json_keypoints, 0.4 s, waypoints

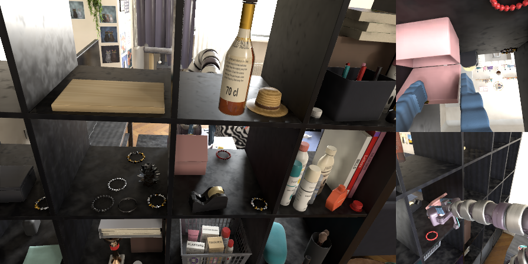R 362 382 115, 71 58 -41, -66 75 -9, 66. Camera 1086 867 660, -69 -52 -51, -64 76 9
{"arm": {"points": [277.3, 313.4, 164.3, 390.7, 350.1, 118.9, 333.9, 414.8, 111.5]}}

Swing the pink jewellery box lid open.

{"arm": {"points": [310.3, 342.5, 178.9, 422.9, 384.2, 136.1, 365.8, 449.0, 136.1]}}
